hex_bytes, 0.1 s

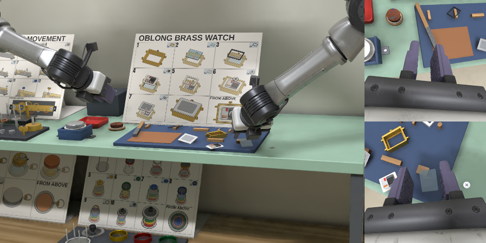R 144 429 1528, -12 57 81, 99 2 13, 44. L -226 338 1628, 46 58 68, 83 1 -56, 22. Base. Camera 1331, -1 25 97, 100 5 0

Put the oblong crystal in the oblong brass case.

7E47FF826800800800887800800800800800800C46800800800
